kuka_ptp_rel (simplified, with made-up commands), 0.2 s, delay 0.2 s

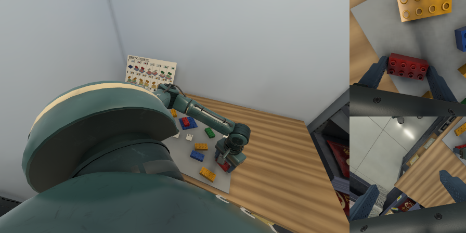R joints 112 35 -80 113 -64 103 -97, 346 -102 388, 0 0 -100, 0 100 0, 110. L joints 58 47 -85 107 64 -79 62, 399 190 27, 0 -1 -100, -1 100 -1, 70. Torso joints 501. Base. Head 60 43. Camera 70 72 574, 36 63 -69, 87 -50 0

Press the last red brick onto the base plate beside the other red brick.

L: GRIP(24.3)
